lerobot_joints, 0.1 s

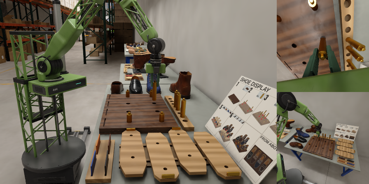R joints -12 39 104 0 37 -115, 824 165 139, 0 0 -100, 80 60 0, 24. Torso joints 595. Base. Camera 1383 -893 467, -51 81 -29, 84 54 1
{"j1.pos": -12.2, "j2.pos": 39.0, "j3.pos": 104.3, "j4.pos": 0.2, "j5.pos": 37.0, "j6.pos": -114.9, "grip.pos": 23, "t1.pos": 594.6, "forward.pos": 0.0, "left.pos": 0.0, "turn_left.pos": 0.0}

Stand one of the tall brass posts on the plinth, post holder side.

{"j1.pos": -12.2, "j2.pos": 39.2, "j3.pos": 104.3, "j4.pos": 0.2, "j5.pos": 36.8, "j6.pos": -114.9, "grip.pos": 15, "t1.pos": 594.4, "forward.pos": 0.1, "left.pos": -0.1, "turn_left.pos": 0.0}
